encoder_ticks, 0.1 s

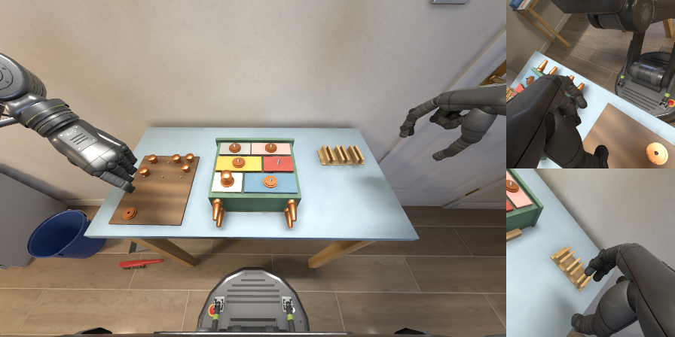R joints 149 88 -109 123 99 -81 19, 380 -344 230, 0 0 -100, 94 33 0, 55, tips 15 12 125, 24 81 125, 6 82 125, -10 40 66, -22 39 59. L joints 103 76 -82 112 133 -95 -76, 328 292 150, 0 0 -100, 47 88 0, 35, tips 16 -10 117, 16 -78 108, 6 -44 74, -10 -40 66, -22 -39 60. Torso joints 212. Base. Head 0 46. Camera 131 0 469, 60 0 -80, 0 -100 0
3749,3050,804,3450,3171,1123,2259,55,15,12,125,24,81,125,6,82,125,-10,40,66,-22,39,59,3218,2916,1117,3321,3566,968,1184,35,16,-10,117,16,-78,108,6,-44,74,-10,-40,66,-22,-39,60,212,0,0,2048,2049,2570

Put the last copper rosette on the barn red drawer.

3749,3049,804,3450,3171,1122,2259,55,15,11,125,24,81,125,6,82,125,-10,40,66,-21,39,59,3172,3005,1102,3326,3528,1011,1158,27,16,-18,113,16,-74,106,6,-44,73,-10,-40,65,-21,-39,59,212,0,0,2048,2049,2570
